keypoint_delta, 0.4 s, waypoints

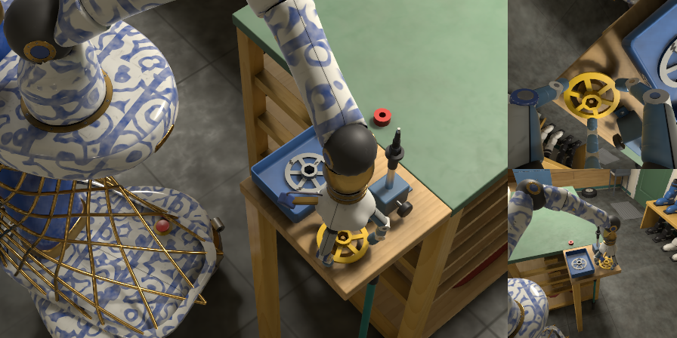R 93 1144 637, 1 100 1, 53 -1 84, 77, tips 0 -47 147, 40 23 147, -41 23 147. Base. Camera 1169, -4 83 56, 100 5 0

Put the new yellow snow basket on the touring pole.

R500473500508499512492500487t500523495i472484491m528484491 B500500500
